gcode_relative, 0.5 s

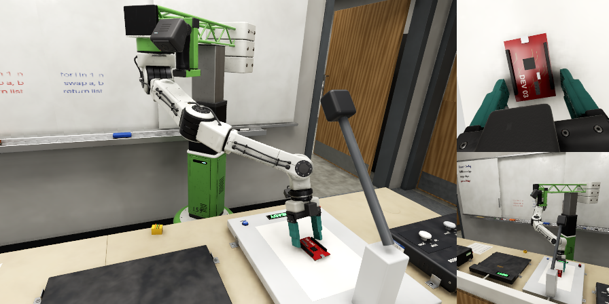R 485 663 57, 23 29 -93, 78 -63 0, 75. Camera 1215 711 569, -86 -38 -33, -42 91 4

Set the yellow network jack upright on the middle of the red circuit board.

G91 G1 X17.7 Y-81.4 Z51.4 A-0.1 B0.1 C-3.2 S63.1
